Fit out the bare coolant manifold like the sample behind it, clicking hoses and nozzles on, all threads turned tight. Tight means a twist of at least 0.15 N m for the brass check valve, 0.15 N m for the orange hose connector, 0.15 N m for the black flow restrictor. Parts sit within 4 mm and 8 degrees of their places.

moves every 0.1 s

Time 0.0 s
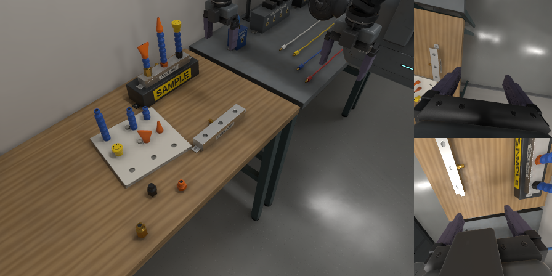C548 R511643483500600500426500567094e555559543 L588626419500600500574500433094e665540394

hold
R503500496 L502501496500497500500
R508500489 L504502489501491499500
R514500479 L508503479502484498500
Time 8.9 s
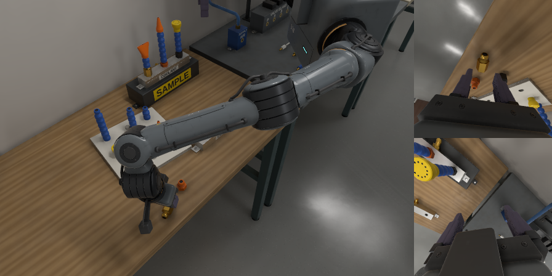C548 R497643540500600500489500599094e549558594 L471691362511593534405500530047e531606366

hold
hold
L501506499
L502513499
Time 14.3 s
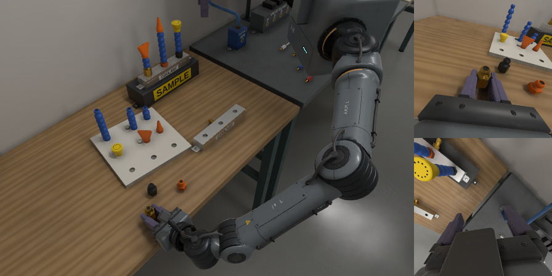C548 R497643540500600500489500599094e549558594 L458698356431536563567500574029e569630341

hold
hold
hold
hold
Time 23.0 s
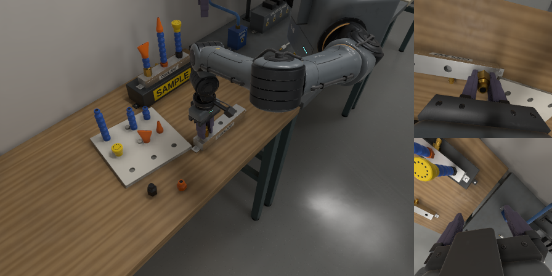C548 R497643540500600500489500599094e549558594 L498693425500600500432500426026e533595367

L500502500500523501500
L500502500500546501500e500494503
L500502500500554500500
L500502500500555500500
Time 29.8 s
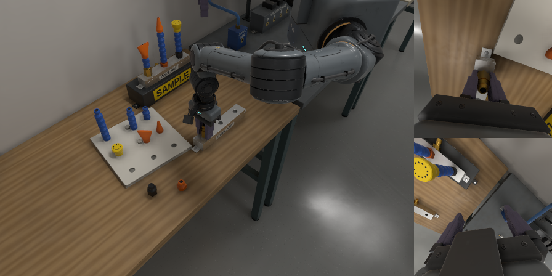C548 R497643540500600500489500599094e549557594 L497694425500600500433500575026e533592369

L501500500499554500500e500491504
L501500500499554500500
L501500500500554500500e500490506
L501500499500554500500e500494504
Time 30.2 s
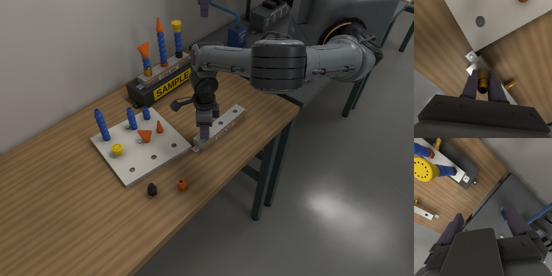C548 R497643540500600500489500599094e549557594 L497694425500600500500500600026e533588371

L501500499499554500500e500502498
L501500499500554500500
L501500499500554500500
L501500499500554500500e500501499
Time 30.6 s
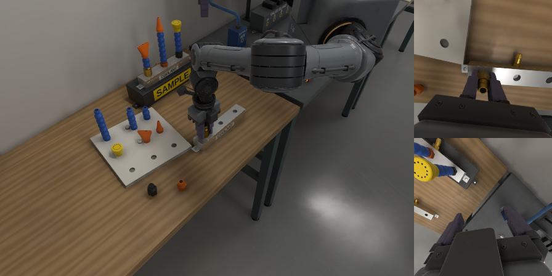C548 R497643541500600500489500599094e549557594 L498694426500600500581500559026e533588371

L501500499500554500500
L501500498500554500500
L501500498500552500500e501501499
L501500498500535501500e501506496
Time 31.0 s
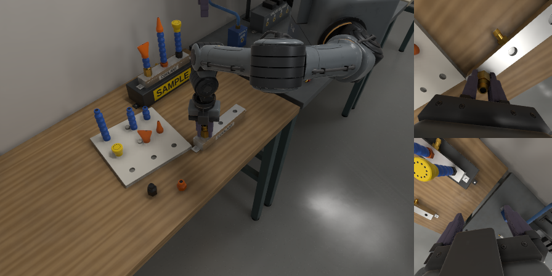C548 R497643541500600500489500599094e549557594 L498694426500600500599500484026e532588371

L500500498500514500500
hold
hold
L500500499500500500500
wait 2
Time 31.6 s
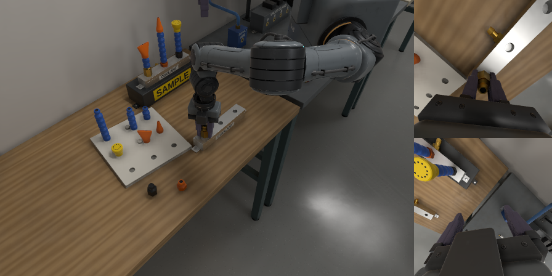C548 R497643541500600500489500599094e549557594 L498694426500600500597500478026e532589371

hold
L500500500500500500500
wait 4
L500500500500500500513
hold
hold
hold
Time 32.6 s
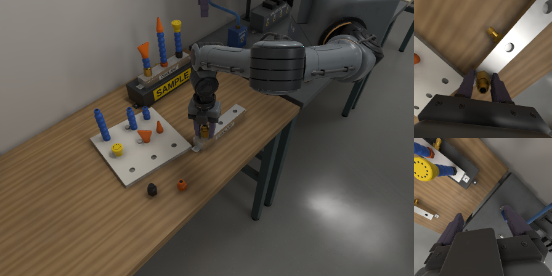C548 R497643540500600500489500599094e549557594 L498694426500600500597500477039e532589371

hold
hold
L500500499500488500500
L500500499500466500500
L500500499500451500500
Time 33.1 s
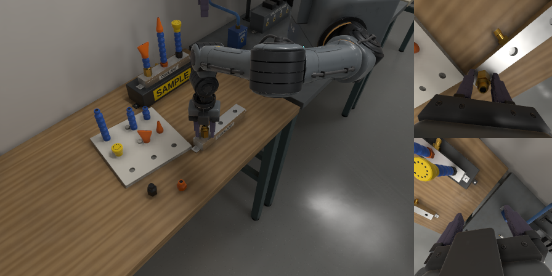C548 R497643540500600500489500599094e549557594 L498694425500600500600500502039e532590370

L501500499500447500500e500508497
L500500500500447500500
L500501500500446500500
L500500500500446500500e500506497
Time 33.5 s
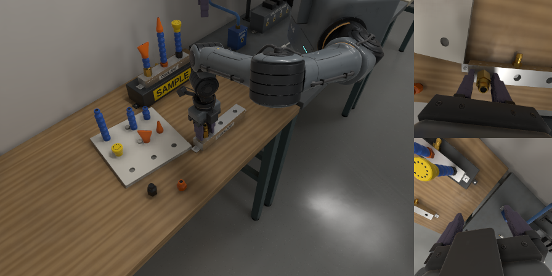C548 R497643540500600500489500599094e549557594 L498694425500600500574500568039e532594368

L500500500500446500500
L500500501500446500500
L500500500500446500500
L500500500500446500500e500505499
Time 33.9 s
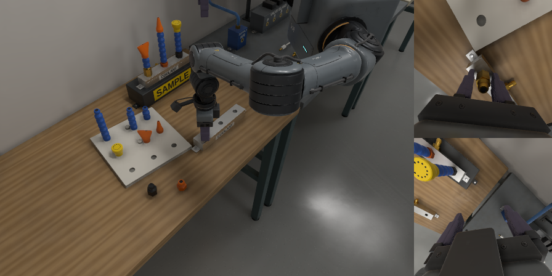C548 R497643541500600500489500599094e549557594 L498694425500600500488500599039e533598366

L500500500500446500500
L500500500500446500500e500498501
L500500500500446500500e500494502
L500500500500446500500
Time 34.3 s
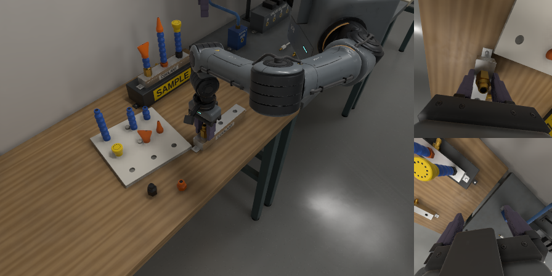C548 R497643540500600500489500599094e549557594 L498694425500600500418500558039e533597367

L500500500500446500500
L500500500500446500500e500498500
L500500500500446500500e500492502
L500500500500446500500
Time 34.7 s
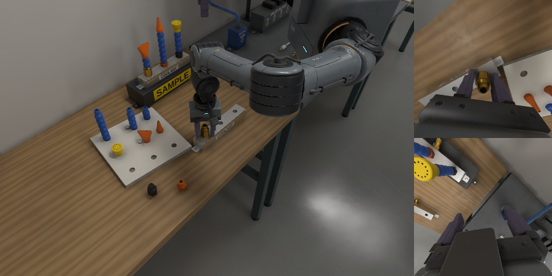C548 R497643540500600500489500599094e549557594 L498694425499600500402499478039e533597367

L500500500500446500500e500504498
L500500500501456500476
L500500500500479500500
L500500500500495500500
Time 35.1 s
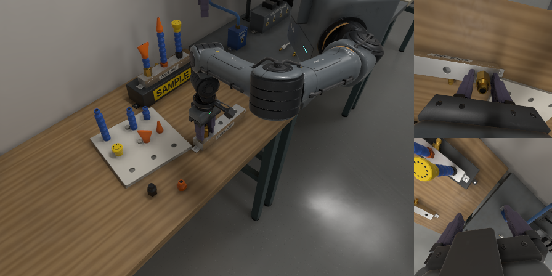C548 R497643540500600500489500599094e549557594 L498694425499600500432499426039e532599366

hold
hold
hold
hold
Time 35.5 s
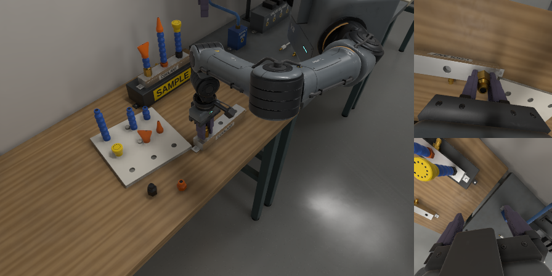C548 R497643541500600500489500599094e549557594 L498694425499600500433500426026e533599366

hold
L500500500500510500500
L500500500500532500500
L500500500500549500500e500492503
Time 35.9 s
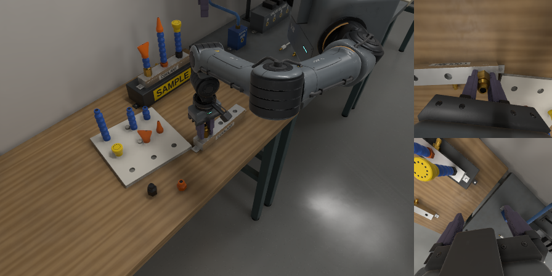C548 R497643540500600500489500599094e549557594 L498694425499600500418500443026e533599366

L500500500499554500500
L500500500499554500500
L501500500499554500500e500491503
L501500500499554500500
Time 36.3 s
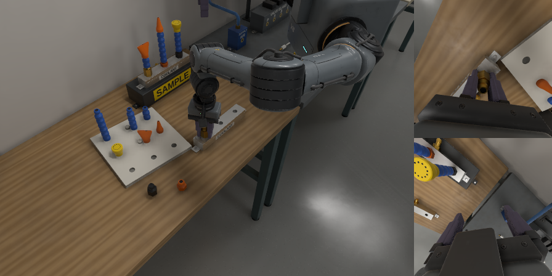C548 R497643540500600500489500599094e549557594 L498694425500600500406500533026e533595367

L501500500499554500500
L501500500499554500500e500491503
L501500500499554500500
L501500500499554500500e500489504
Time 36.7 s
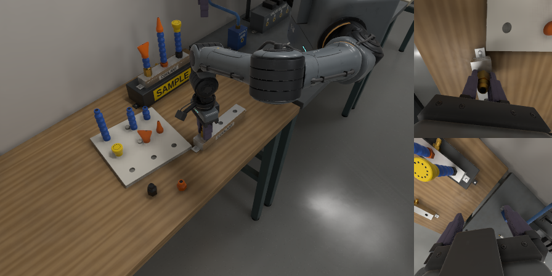C548 R497643540500600500489500599094e549557594 L498694425500600500461500592026e532592369

L501500499500554500500
L501500499500554500500
L501500499500554501500e501491504
L501500499500554501500
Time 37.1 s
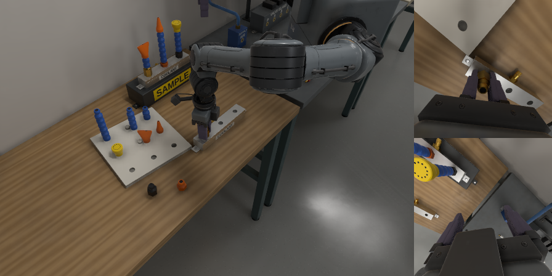C548 R497643541500600500489500599094e549557594 L498694425500600500543500590026e532588371

L501500499500554501500e501501499
L501500499500554500500
L501500499500554500500e500500500
L501500499500554500500e500504497
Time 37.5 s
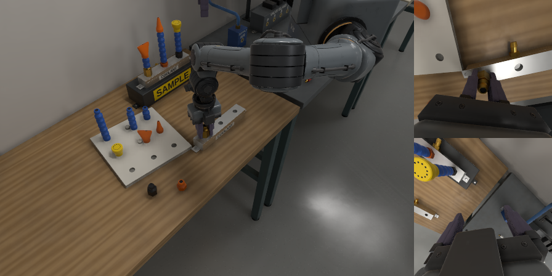C548 R497642541500600500489500599094e549557594 L498694426500600500596500529026e532588371

L501500499500554500500
L501500499500543500513
L501500499500522500500
hold
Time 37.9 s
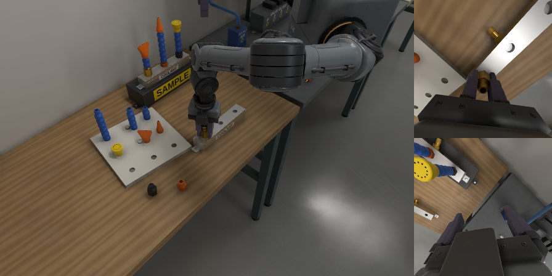C548 R497643541500600500489500599094e549557594 L498694426500600500598500478026e532588372

hold
hold
hold
L499500500500490500500
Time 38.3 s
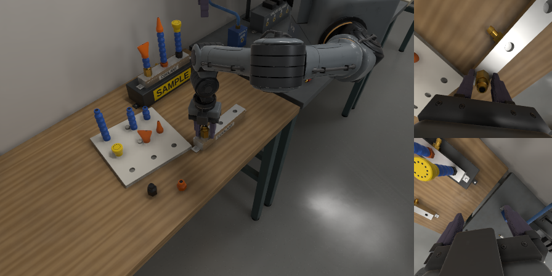C548 R497643540500600500489500599094e549557594 L498694425500600500598500481039e532588371

L499500500500469500500
L500500500500454500500
L500500500500450501500e501506496
L500500500500450501500
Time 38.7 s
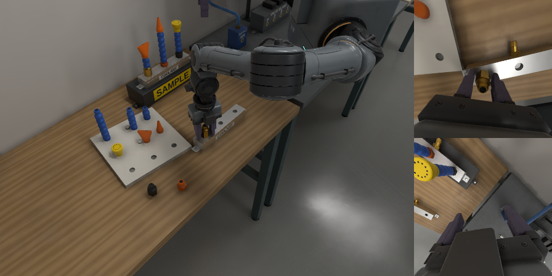C548 R497643540500600500489500599094e549557594 L498694425500600500588501547039e532591370

L500500500500450500500
L500500500500449500500e500507496
L500500500500449500500
L500500500500450500500
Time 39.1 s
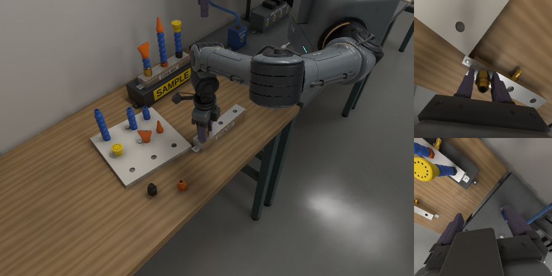C548 R497643540500600500489500599094e549557594 L498694425500600500529500596039e532594368

L500501500500450500500e500506497
L500500500500449500500
L500500500500449500500
L500500500500449500500e500505498
